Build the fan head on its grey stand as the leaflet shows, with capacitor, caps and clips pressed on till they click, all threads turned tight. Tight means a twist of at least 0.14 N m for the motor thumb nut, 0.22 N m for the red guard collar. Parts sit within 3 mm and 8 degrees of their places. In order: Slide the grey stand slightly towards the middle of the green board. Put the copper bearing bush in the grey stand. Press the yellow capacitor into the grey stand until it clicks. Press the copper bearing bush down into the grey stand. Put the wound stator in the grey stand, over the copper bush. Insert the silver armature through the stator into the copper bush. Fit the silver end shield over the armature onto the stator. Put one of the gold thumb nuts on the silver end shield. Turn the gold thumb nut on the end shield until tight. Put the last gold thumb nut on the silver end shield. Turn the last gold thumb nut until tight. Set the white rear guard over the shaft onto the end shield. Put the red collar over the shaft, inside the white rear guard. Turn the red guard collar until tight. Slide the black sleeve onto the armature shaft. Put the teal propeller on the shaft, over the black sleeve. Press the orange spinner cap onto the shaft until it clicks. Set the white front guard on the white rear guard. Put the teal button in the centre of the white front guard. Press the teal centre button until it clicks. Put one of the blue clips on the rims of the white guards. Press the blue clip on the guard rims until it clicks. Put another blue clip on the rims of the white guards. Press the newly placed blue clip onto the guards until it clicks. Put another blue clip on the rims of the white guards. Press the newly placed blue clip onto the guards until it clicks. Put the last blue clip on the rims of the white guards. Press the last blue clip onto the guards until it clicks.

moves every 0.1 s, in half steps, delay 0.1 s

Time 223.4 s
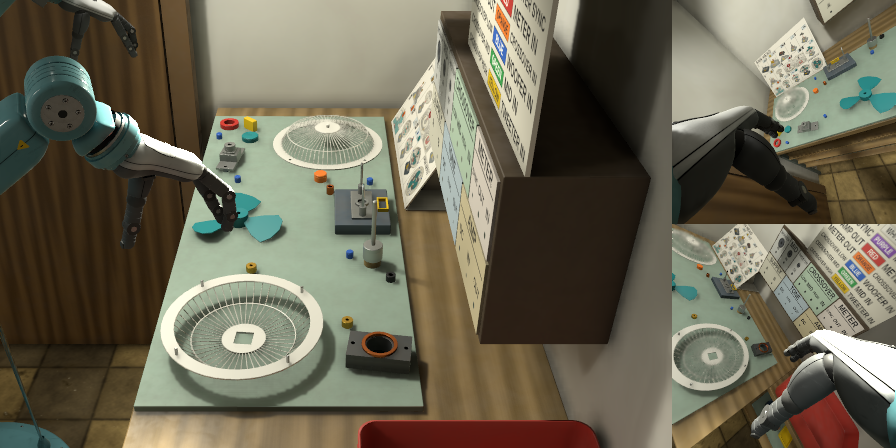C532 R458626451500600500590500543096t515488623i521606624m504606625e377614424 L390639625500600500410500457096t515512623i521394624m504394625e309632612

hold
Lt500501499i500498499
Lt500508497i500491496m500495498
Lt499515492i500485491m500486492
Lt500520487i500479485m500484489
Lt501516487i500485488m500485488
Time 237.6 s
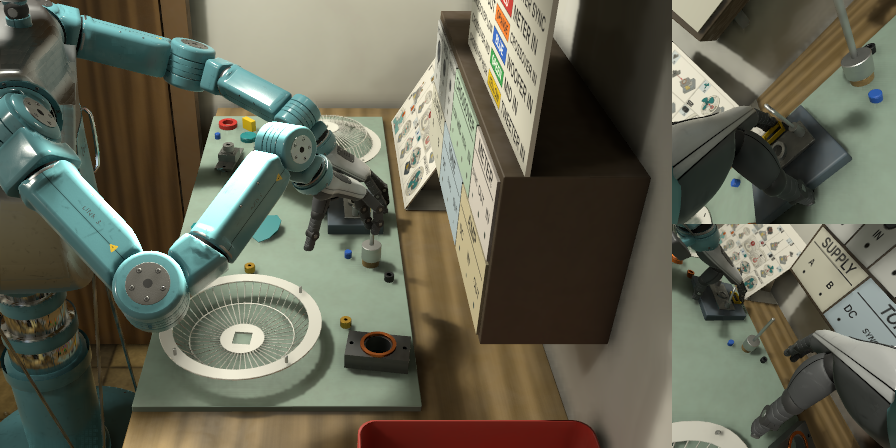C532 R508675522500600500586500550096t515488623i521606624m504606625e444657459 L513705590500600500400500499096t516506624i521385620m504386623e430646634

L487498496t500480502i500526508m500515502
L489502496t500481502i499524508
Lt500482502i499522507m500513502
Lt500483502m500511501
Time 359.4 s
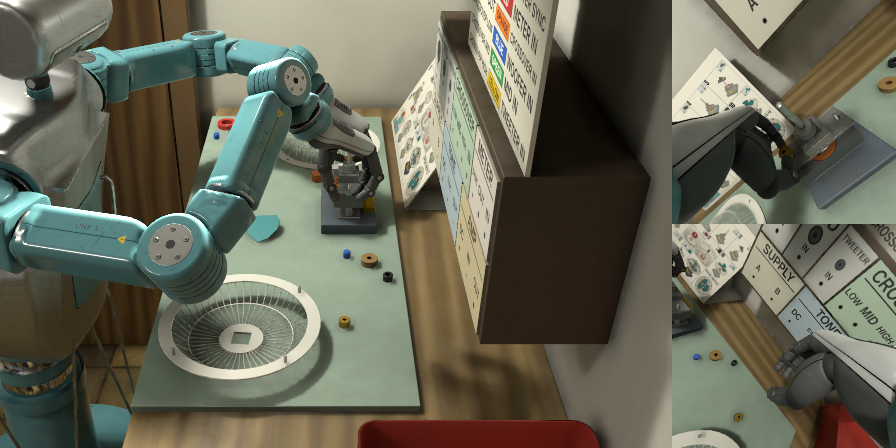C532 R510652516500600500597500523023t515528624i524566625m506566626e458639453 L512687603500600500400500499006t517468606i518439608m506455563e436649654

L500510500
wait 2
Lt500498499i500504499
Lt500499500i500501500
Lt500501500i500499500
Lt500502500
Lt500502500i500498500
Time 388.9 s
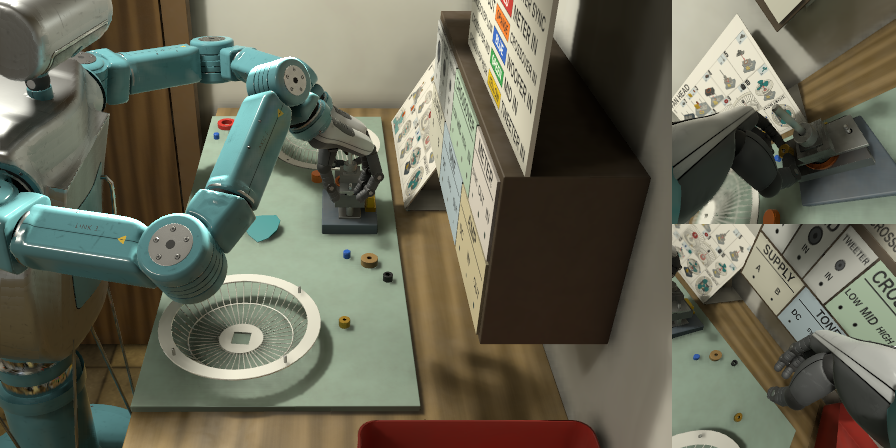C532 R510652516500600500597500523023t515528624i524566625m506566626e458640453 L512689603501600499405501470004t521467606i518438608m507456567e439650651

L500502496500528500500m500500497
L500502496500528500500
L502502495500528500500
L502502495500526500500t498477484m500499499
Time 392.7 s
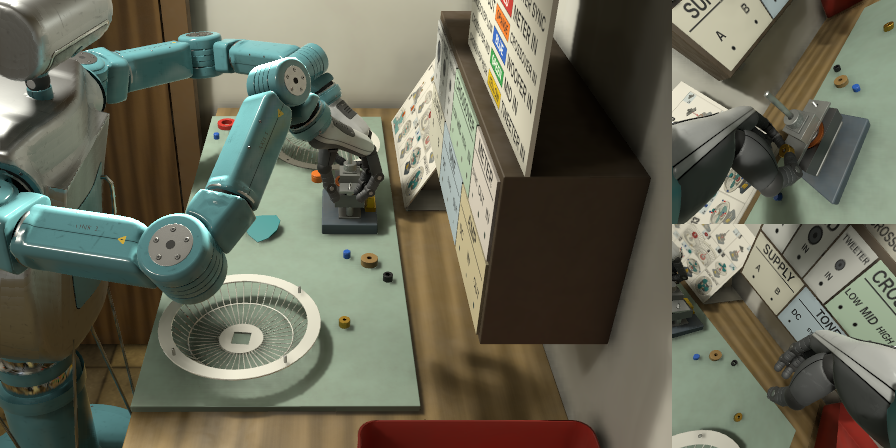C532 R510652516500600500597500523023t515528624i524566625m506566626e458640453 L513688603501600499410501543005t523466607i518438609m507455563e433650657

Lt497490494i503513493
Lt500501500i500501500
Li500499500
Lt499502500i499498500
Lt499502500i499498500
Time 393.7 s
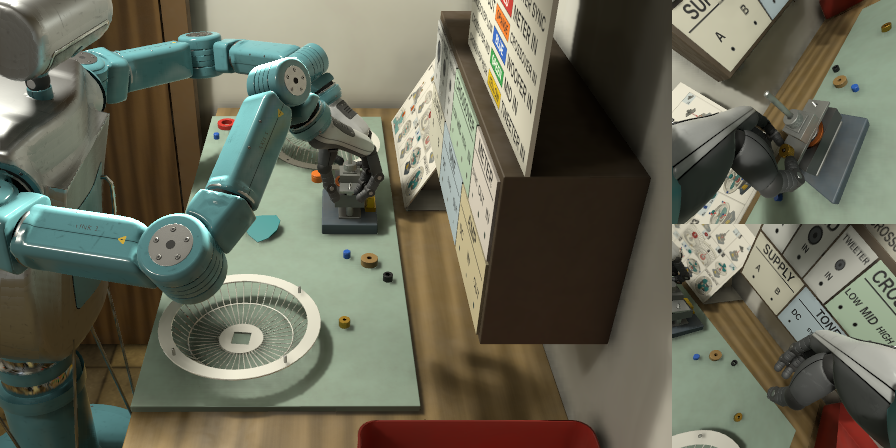C532 R510652516500600500597500523023t515528624i524566625m506566626e458640453 L513688603501600499410501544012t520472607i517433608m507456568e433650657

R500496496500498500500 L500492500m499500505
R501490488500496500500 L500482500
R500480473500490500500 L499460498
R500470460500482500500 L499438498m500500501
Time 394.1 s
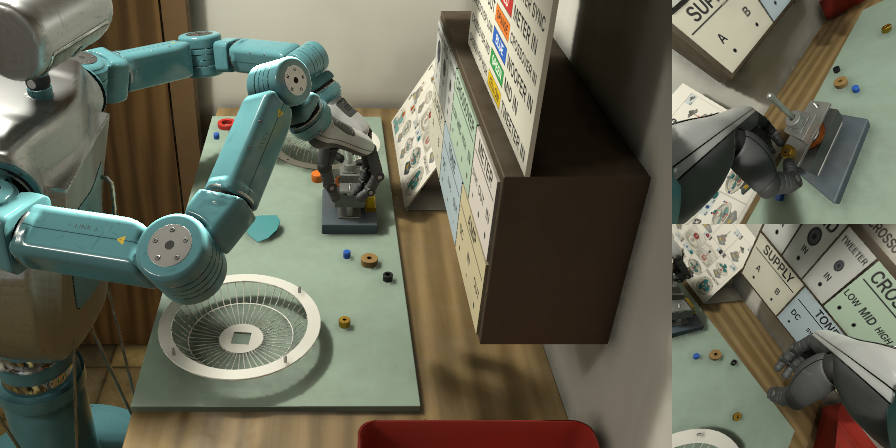C532 R510650514500600500597500526023t515528624i524566625m506566626e457639451 L513686603501600499410501544012t518472607i517434608m506456573e434649657

R501460445500476500500 L500420491
R500450433500472500500 L500410478t499501500i500499500
R500446426500470500500 L499428449t499503500i500497500
R499444424500470500500 L497460419500502500500e539476462
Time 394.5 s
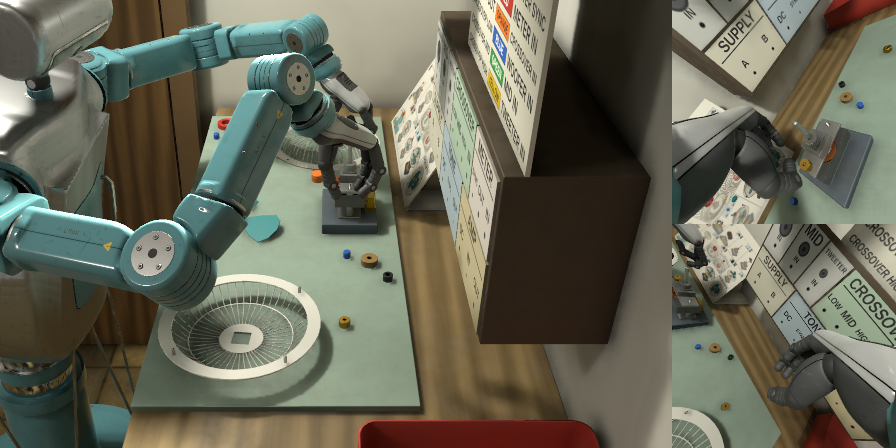C532 R510641502501600500590499543023t515528624i524566625m506566626e454636444 L513669600501600499410501544013t517473607i517433608m506456574e438642653

R501450432499472503500 L498486400e544482453
R501458444498476501500 L498496395500502500500
R501470462500482500500 L497500394500502500500
R501480475500490500500 L497502394500502500500
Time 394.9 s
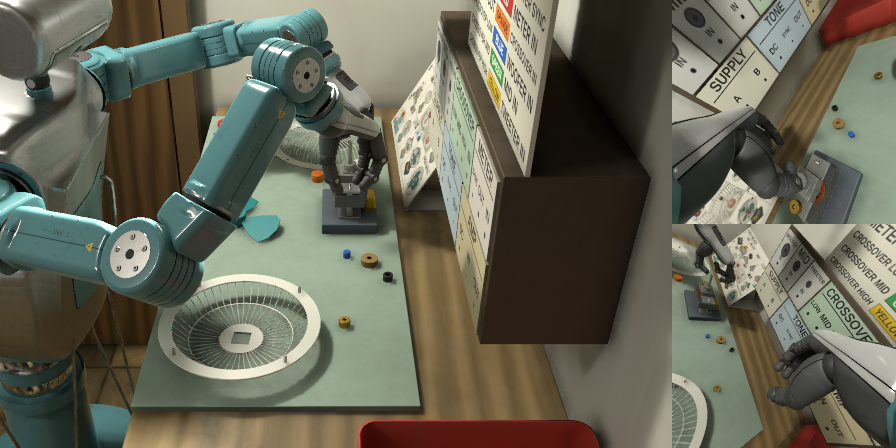C532 R510631488500600500580500559023t515528624i524566625m506566626e451631440 L512665579500600499411501545017t517475607i517431608m506456574e447640642

R501490488500496500500 L497500394500504500500
R500496496 L497500394
L497500394500502500500e535486424
L497500394500502500500e531484419
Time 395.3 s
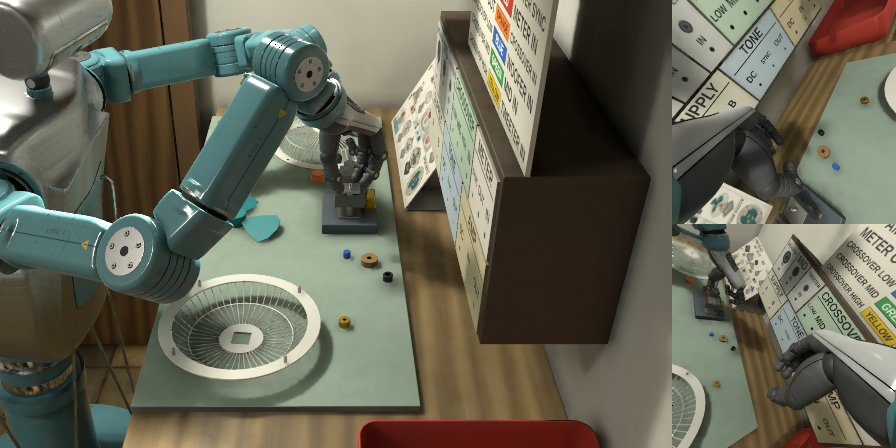C532 R510629486500600500578500562023t515528624i524566625m506566626e451630440 L512666556500600499412500547017t517475607i517431608m506456574e456638626

L497500394e526486415
L497500394500502500500
L497500394
L498502395499502498500
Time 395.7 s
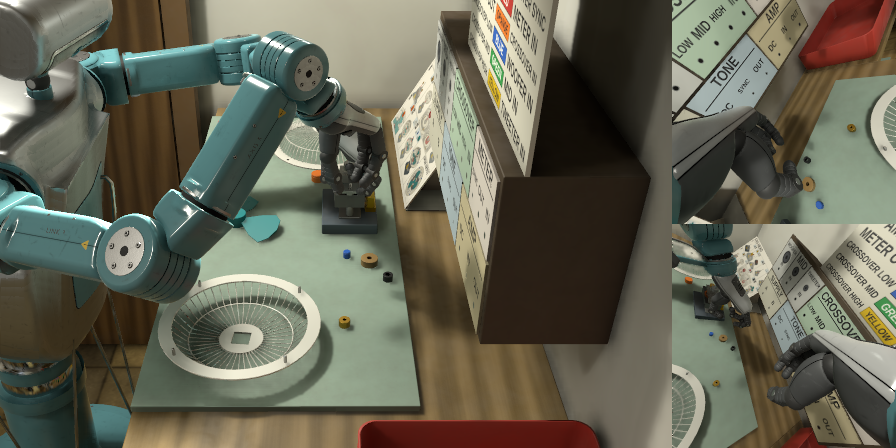C532 R510629486500600500578500562023t515528624i524566625m506566626e451630440 L511666533499600500412499548017t517475607i517431608m506456574e461635607

L498516398499504498500
L496534403e499502415
L497556423e495498437
L500568446e495506460
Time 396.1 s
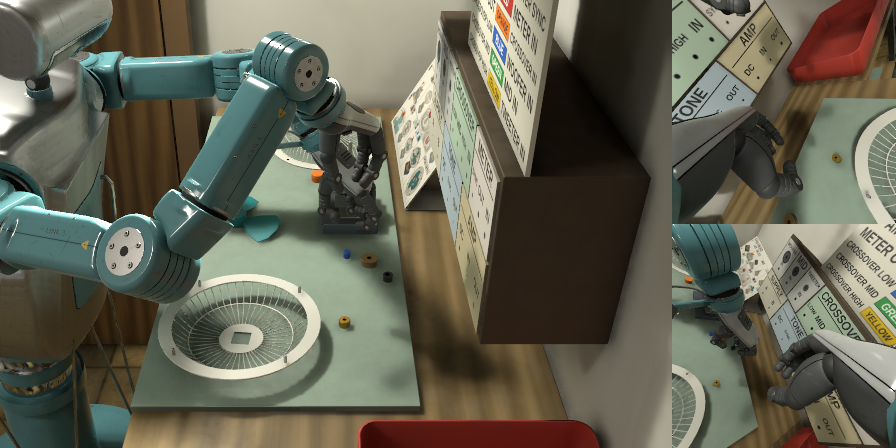C532 R510629486500600500578500562023t515528624i524566625m506566626e451630440 L510671512500600500413500550017t517475607i517431608m506456574e460635589

L501574470e498524479
L500580487e501538493
L501578497e502540499
L500572500
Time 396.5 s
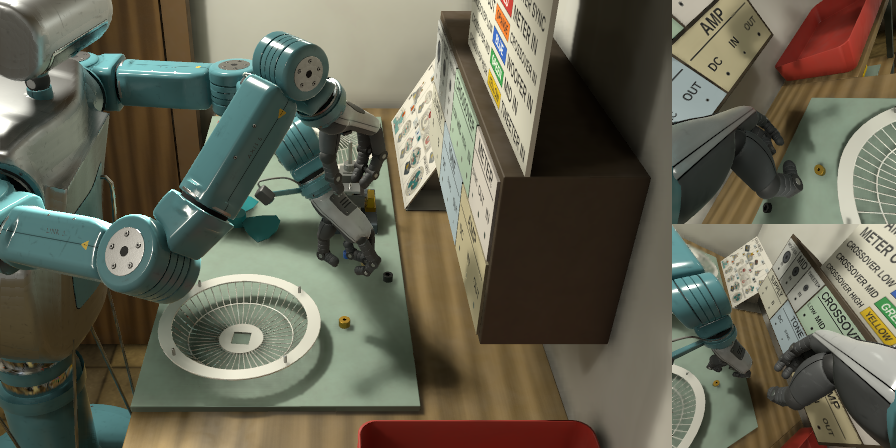C532 R510629486500600500578500562023t515528624i524566625m506566626e451631440 L510687506500600500413500550017t517475607i517431608m506456574e460642586

L500556500
L500538500
L500520500
hold
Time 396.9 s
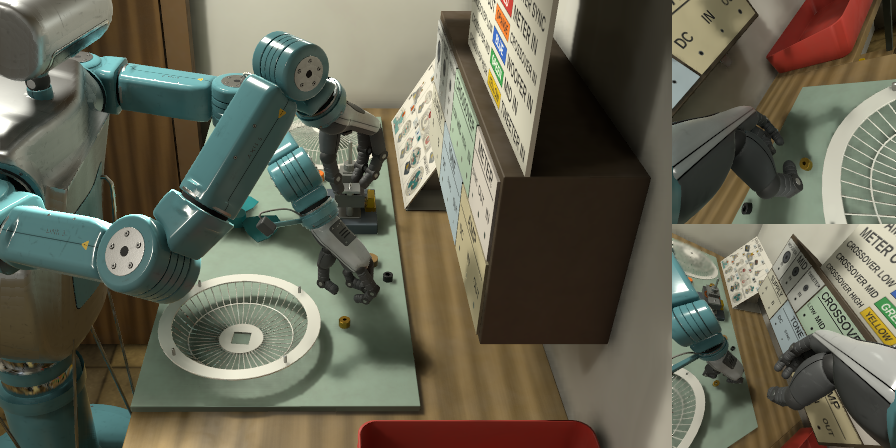C532 R510629486500600500578500562023t515528624i524566625m506566626e451630440 L510697506500600500413500550017t517475607i517431608m506456574e460647586

L498502501
hold
hold
L501506502
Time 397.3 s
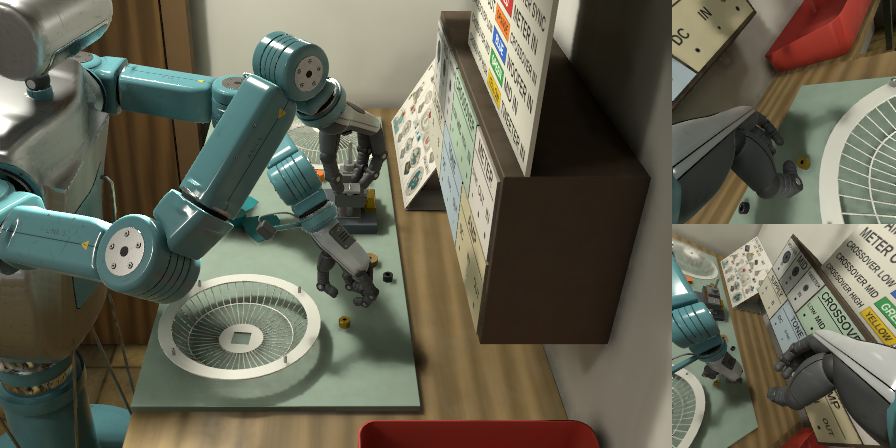C532 R510629486500600500578500562023t515528624i524566625m506566626e451630440 L510698506500600500413500550017t517475607i517431608m506456574e460647586

L501514502
L501528502
L500538500
L500542500
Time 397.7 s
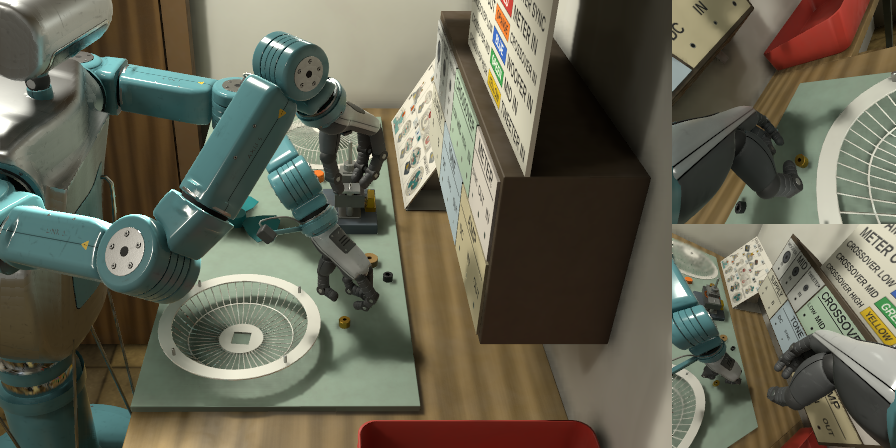C532 R510629486500600500578500562023t515528624i524566625m506566626e451630440 L510702506500600500413500550017t517475607i517431608m506456574e460650586

L500542500
L500532500
L498520501
L500508500
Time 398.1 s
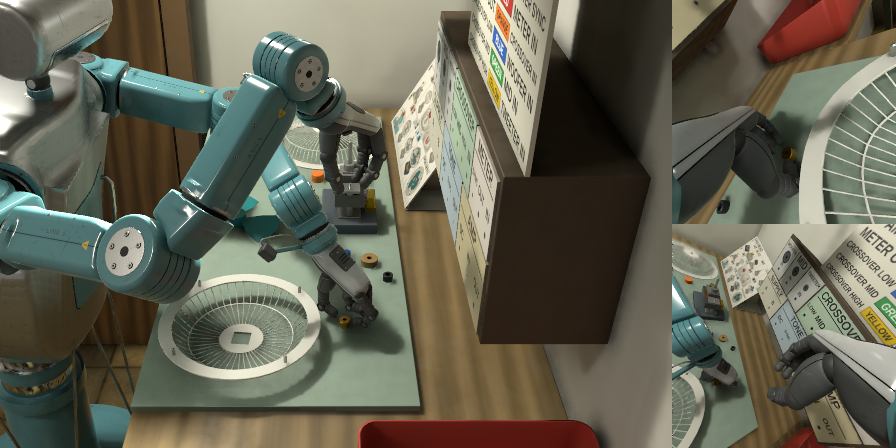C532 R510629486500600500578500562023t515528624i524566625m506566626e451630440 L510710506500600500413500550017t517475607i517431608m506456574e459654585

hold
hold
Lt500497500i500503500
Lt501495500i501506500
hold
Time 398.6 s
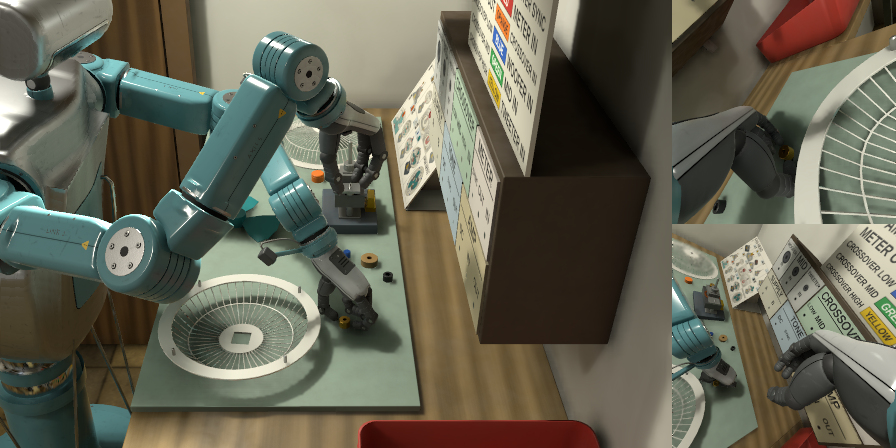C532 R510629486500600500578500562023t515528624i524566625m506566626e451630440 L510711506500600500413500550014t517474607i517432608m506456574e459654585

Li500506500
Lt500498500i500506500
Li501506500
Lt499501499i500501499
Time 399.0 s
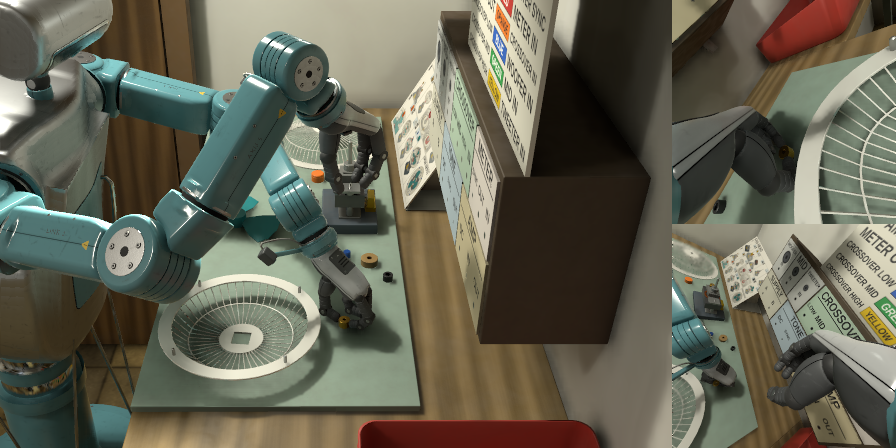C532 R510629486500600500578500562023t515528624i524566625m506566626e451630440 L510711506500600500413500550007t518470607i518439609m506456574e459654585

Lt500499498i500502498m500500499
Lt500496498i500504497m500500497
hold
Lt501496499i501505498m500500497
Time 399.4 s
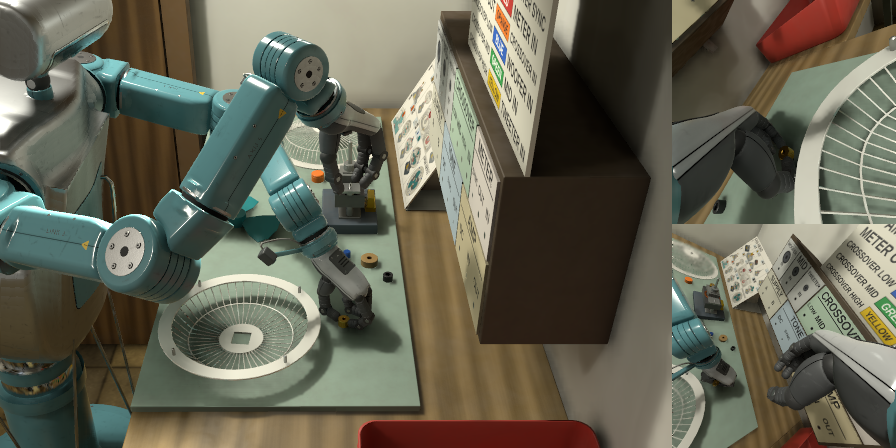C532 R510629486500600500578500562023t515528624i524566625m506566626e451630440 L510711506500600500413500550006t517469606i518440608m506456572e459654585

Lm500500497
Lm500500497
Lm500500497
hold
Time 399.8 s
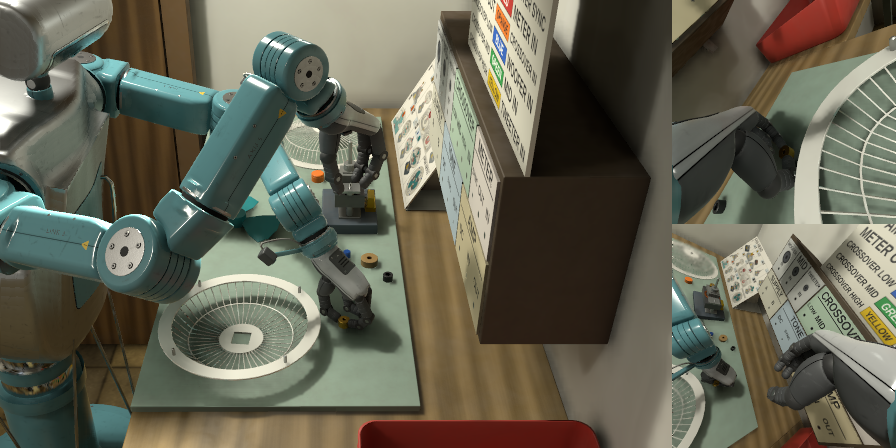C532 R510629486500600500578500562023t515528624i524566625m506566626e451630440 L510711506500600500413500550006t518468606i518440608m506456568e459654585

Lm500500497
hold
Lm500500497
hold
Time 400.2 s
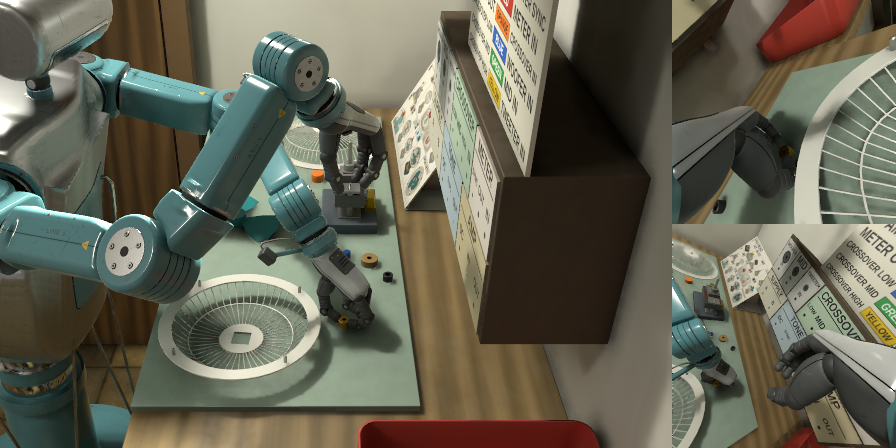C532 R510629486500600500578500562023t515528624i524566625m506566626e451630440 L510711506500600500413500550005t519468606i518440608m506456564e459654585

L500498500
L500490500t499498498m500499499
L501478502e504480503
L501460511503498501500
L500448527501494502500
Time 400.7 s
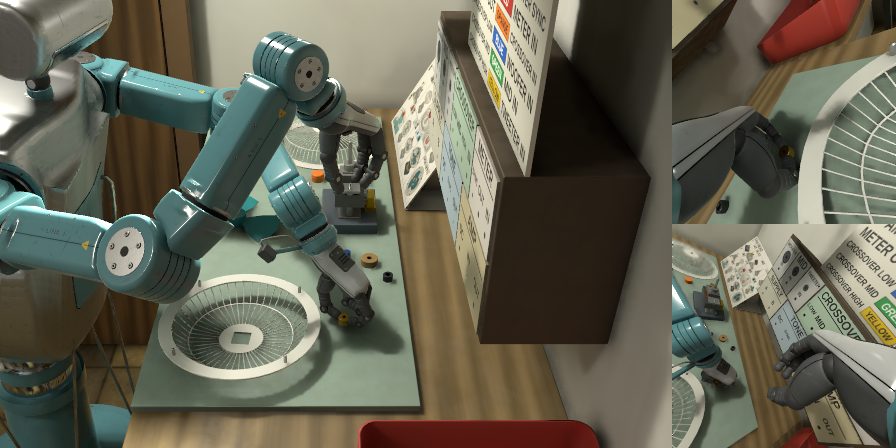C532 R510629486500600500578500562023t515528624i524566625m506566626e451630440 L510707507500600500413500550006t518468606i518440608m506455563e460651586

L502452557500488500500
L503464586500482500500
L505468598500480500500
L504470601501480502500e498478584
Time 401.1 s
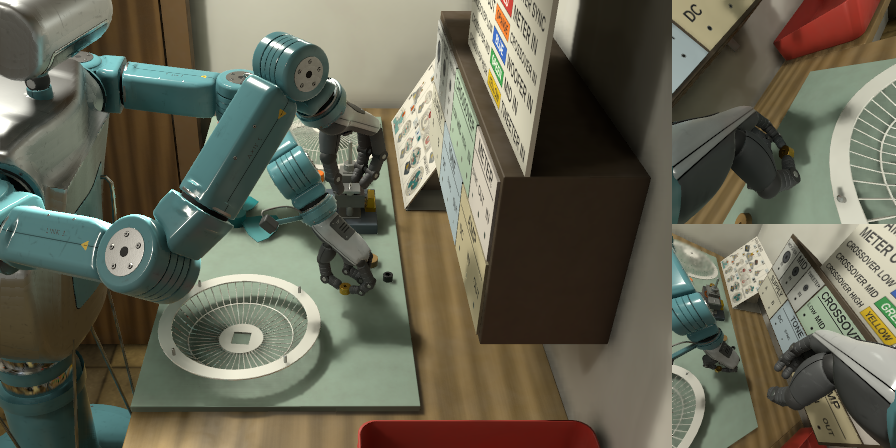C532 R510629486500600500578500562023t515528624i524566625m506566626e451630440 L511698520500600500409500541006t518468606i518440608m506455563e461647601

L504472601501480502500e493474580
R500500500 L504472601501478502500
L503470599500478500500
L503470599500480500500
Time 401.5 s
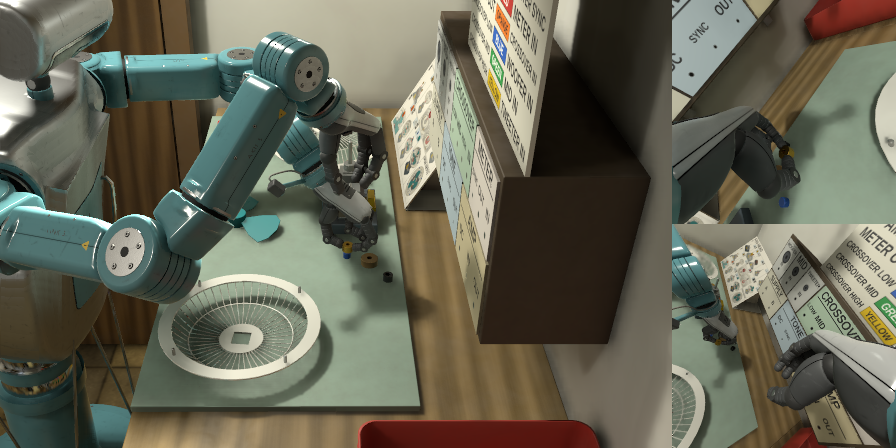C532 R510629486500600500578500562023t515528624i524566625m506566626e451631440 L512692542500600500403500526006t518468606i518440608m506455563e459642618

L503470599503480501500
L503470599503480501500e473478565
L503470599501480502500e468478566
L505472598501480502500e467484559
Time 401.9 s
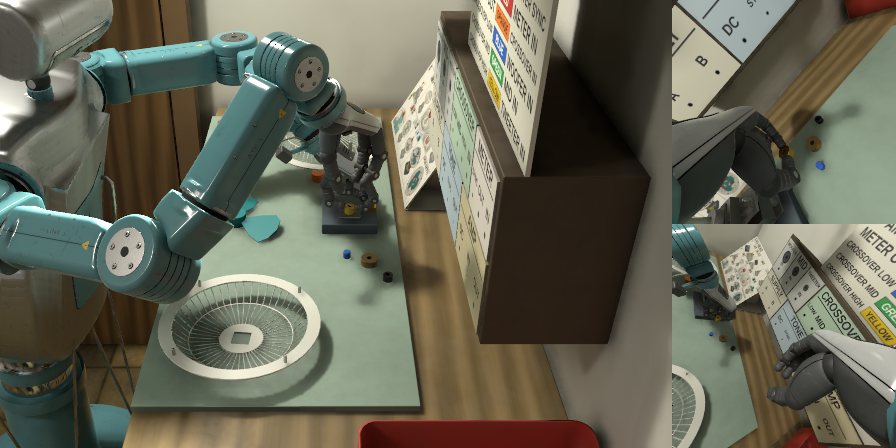C532 R510629486500600500578500562023t515528624i524566625m506566626e451631440 L513685563500600500401500511006t518468606i518440608m506455563e453639633

L504474588500482500500e471488549
L502482571500486500500
L503496546500490500500
L502508521
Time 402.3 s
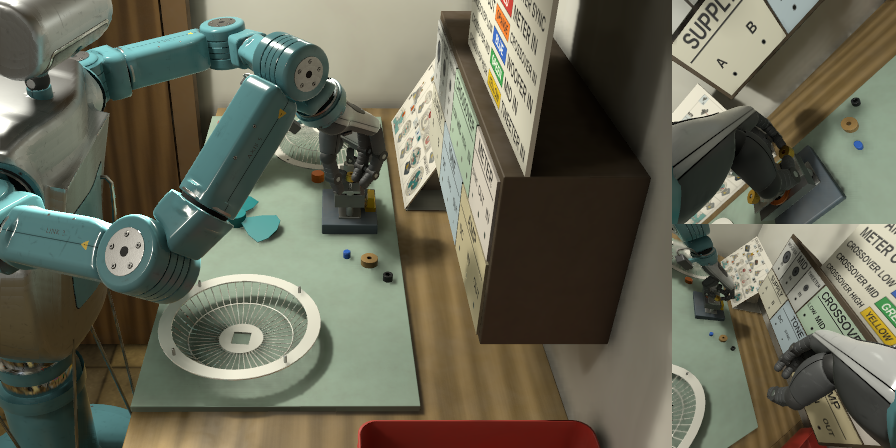C532 R510629486500600500578500562023t515528624i524566625m506566626e451631440 L513681581500600500400500499006t518468606i518440608m506455563e447637642

L501510506501498502500
hold
L500502500
hold
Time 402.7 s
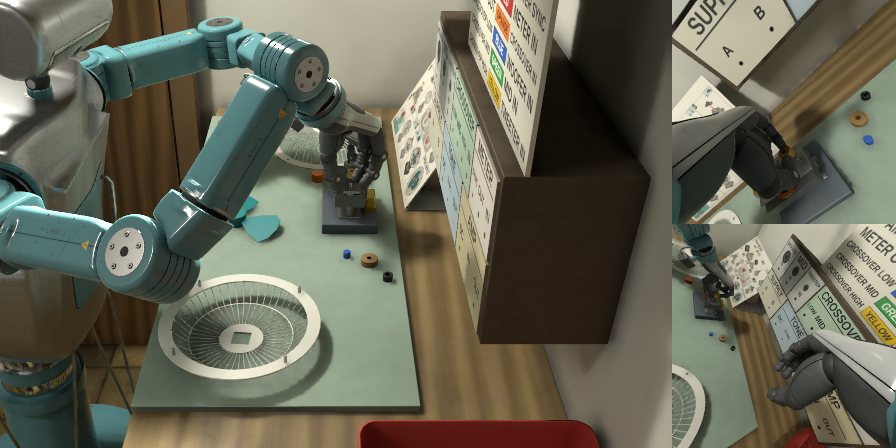C532 R510629486500600500578500562023t515528624i524566625m506566626e451630440 L513682582499600500400499498006t518468606i518440608m506455563e447638642

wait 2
L499504498501500497500
L496510497
L497514499501500497500
L498514501
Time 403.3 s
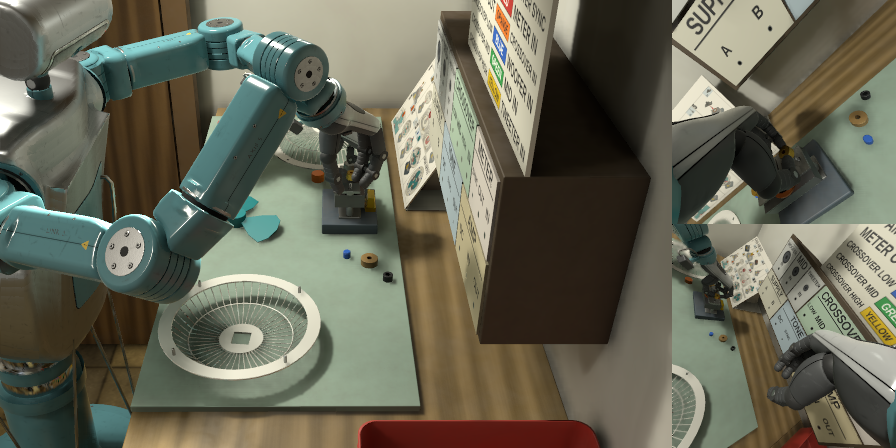C532 R510629486500600500578500562023t515528624i524566625m506566626e451630440 L513684582500600501400500498006t518468606i518440608m506455563e447639642

L500512500
L500512500
L500512500
L500514500
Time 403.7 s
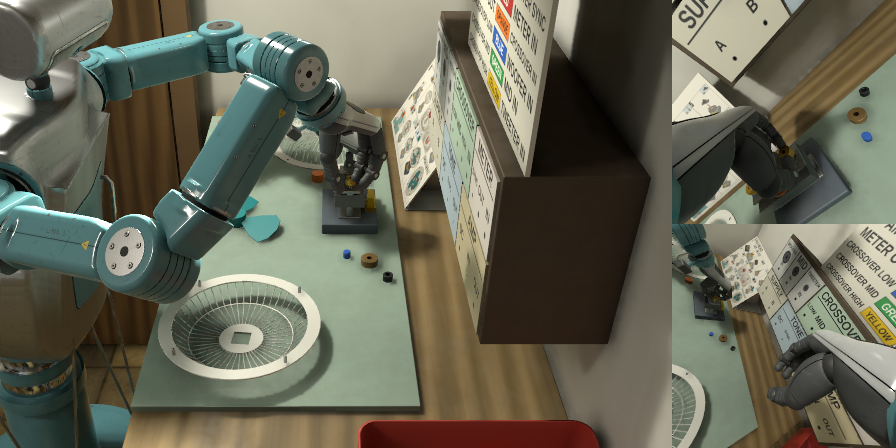C532 R510629486500600500578500562023t515528624i524566625m506566626e451630440 L513686582501600501400501498006t518468606i518440608m506455563e447640643

L500510500
hold
L500502500
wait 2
Lt500499499i501503499
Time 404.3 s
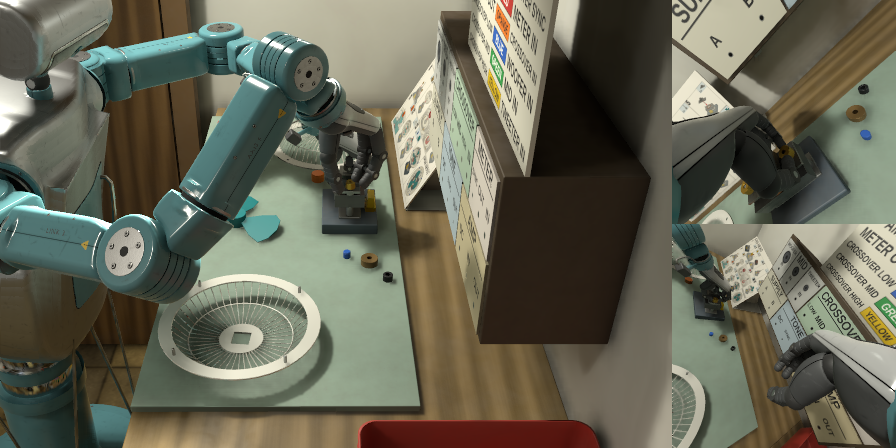C532 R510629486500600500578500562023t515528624i524566625m506566626e451630440 L513688582501600501400501498007t518469607i518439608m506455563e447641643

Lt500500501i500501500
Lt500501500i500499500
Lt500502500i500498500
Lt500503500i500498499
Lt500503501i500497500
Lt499503500i499497500
Lt499501500i499497500m500501505
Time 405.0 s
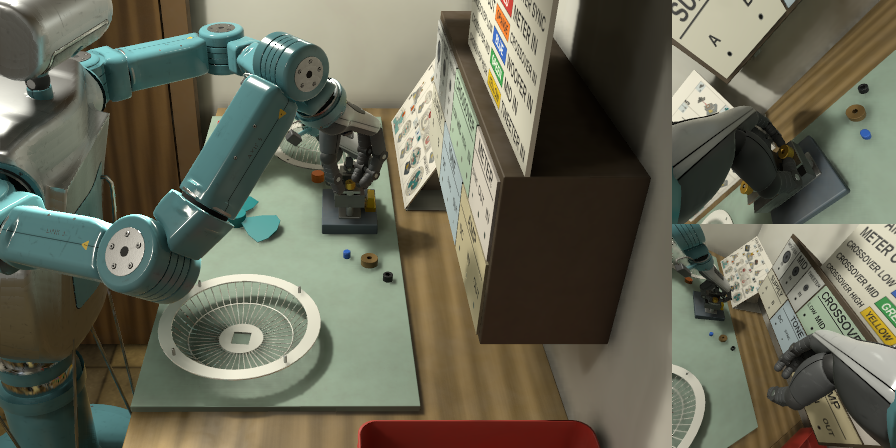C532 R510629486500600500578500562023t515528624i524566625m506566626e451630440 L513688582501600501400501498012t518473607i518435608m506455563e447641643

L499500507507500501500m500502507
L498502519520502503500m500502507
L496502522529502503500m500500506
L489502514532502502500m500499504
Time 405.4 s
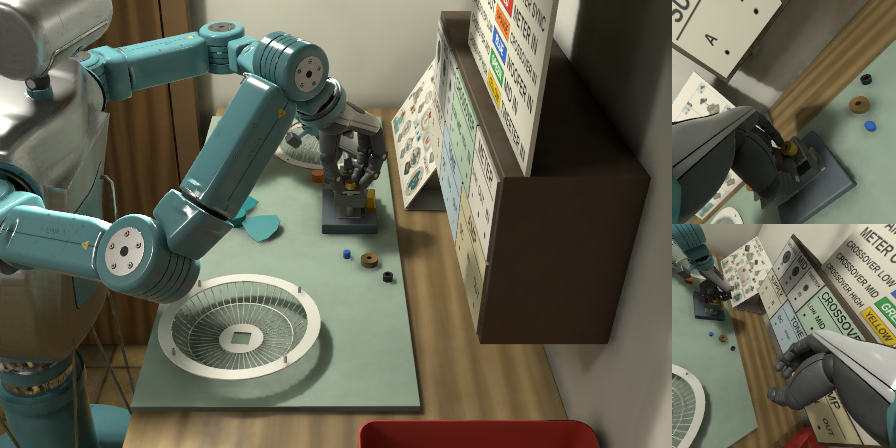C532 R510629486500600500578500562023t515528624i524566625m506566626e451630440 L512688585499599513400500499012t517473607i517434608m506457571e448640641

L486500498525500501500
L486502482m500500502
L492500466503500501500
L495500455
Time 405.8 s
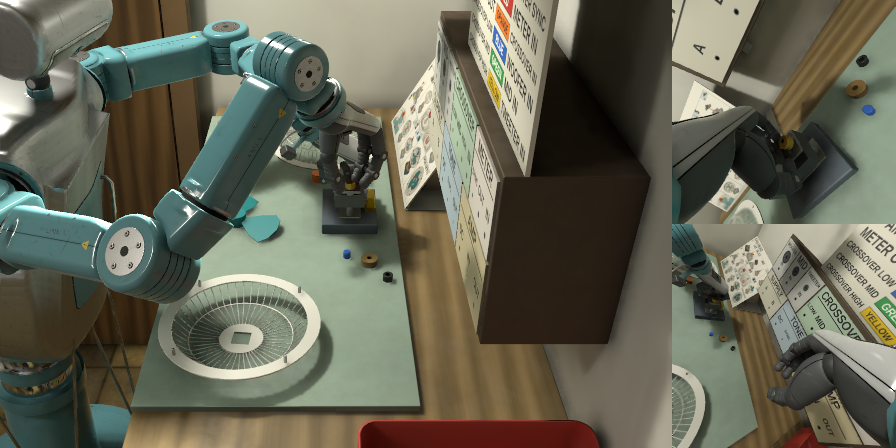C532 R510629486500600500578500562023t515528624i524566625m506566626e451630440 L510688583499597524400499498014t517473607i517430609m506457574e451638636

L506500459i501504498
L525500478i501506498e513494473
L534500505
L524502526i500501500
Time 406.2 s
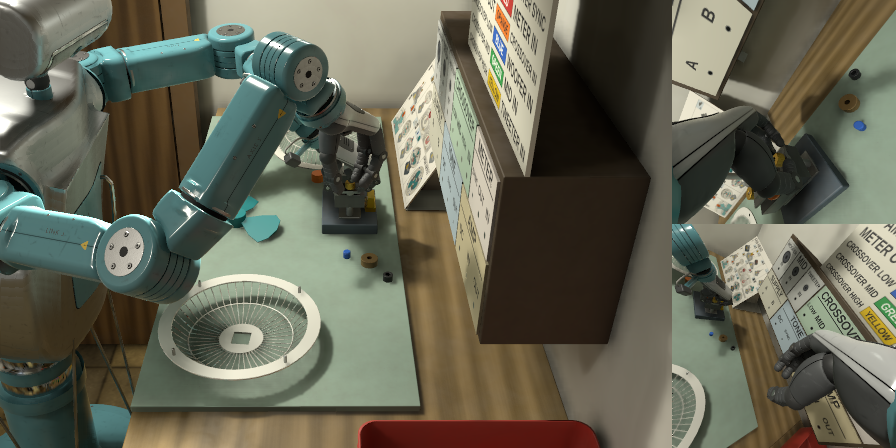C532 R510629486500600500578500562023t515528624i524566625m506566626e451630440 L514688578499597524400499499012t517473607i518435607m506457574e454638631

L511502539i500499500
L507500548t498498499
L497504547
L478504527t495495498
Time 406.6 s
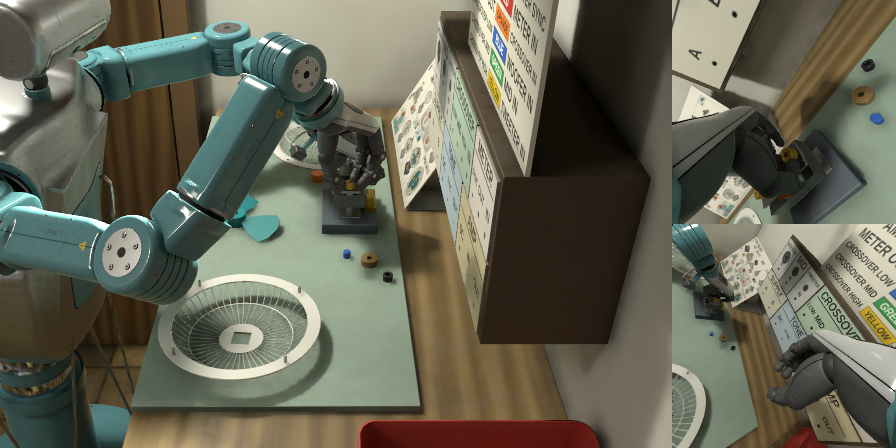C532 R510629486500600500578500562023t515528624i524566625m506566626e451630440 L515688586499597524400499499013t519473607i518434608m506457574e451638636

L466502495t497497499
L473500478
L481502463t500499499i501507497m500500499
L491500455t502493497i502511495m500500497
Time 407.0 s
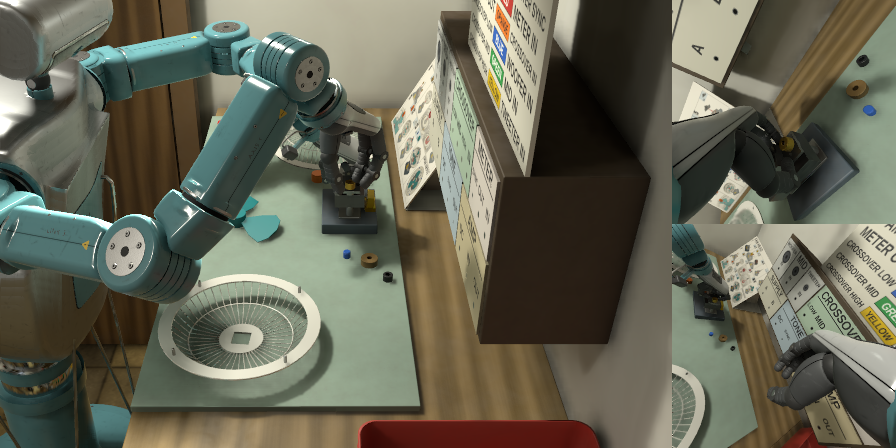C532 R510629486500600500578500562023t515528624i524566625m506566626e451630440 L510688583499597524400499498012t516470606i517430608m506456574e451639636

L505500462t502488495i503516493m500500497e516494469
L523500479t502489496i503517492m500500497e512494476
L531498504t499508503i499497502m500500502
L524502526t499512505m500500502
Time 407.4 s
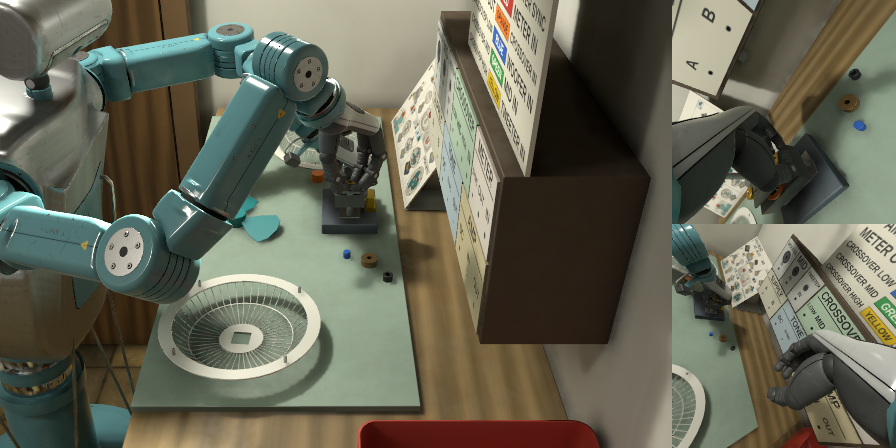C532 R510629486500600500578500562023t515528624i524566625m506566626e451630440 L514688578499597524400499499000t518461602i519443603m506456571e454638631

L513500538m500500502
L505502549t497507502m500500501
L491504549t494507502m500500501
L472506541t489507503
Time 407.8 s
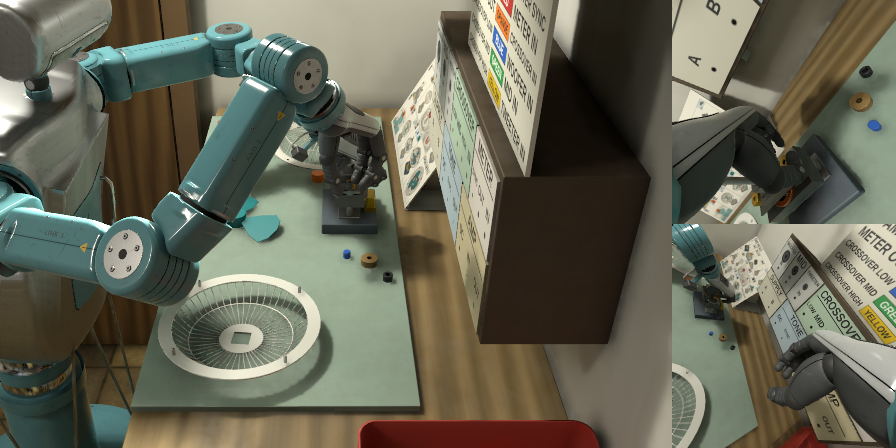C532 R510629485500600501579500562023t515528624i524566625m506566626e451630440 L515687582500597523400499500010t529470605i517434607m506457574e452638634

L466508526t486506503
L477504485t493500500
L487502466t500498499
L493500456t502497499e518492469
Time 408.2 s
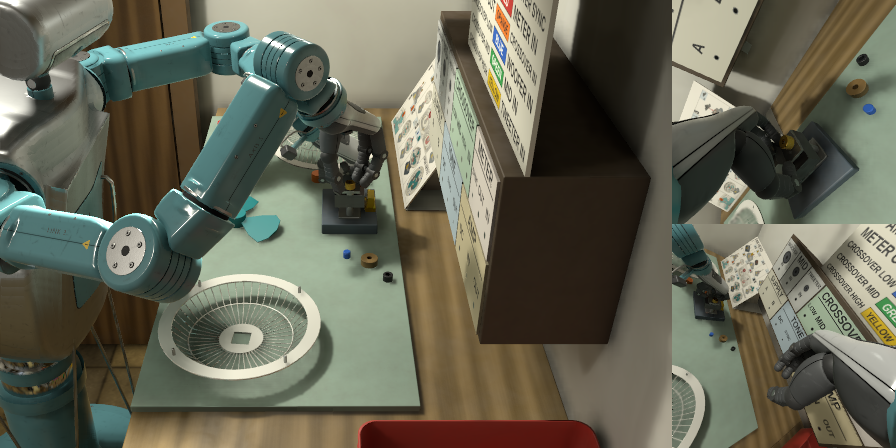C532 R510629486500600500578500562023t515528624i524566625m506566626e451630440 L510688583499597524400499498016t515474607i517431609m506456574e451639636

L504500460
L524500477i501506498
L533500503
L524500526i500501500
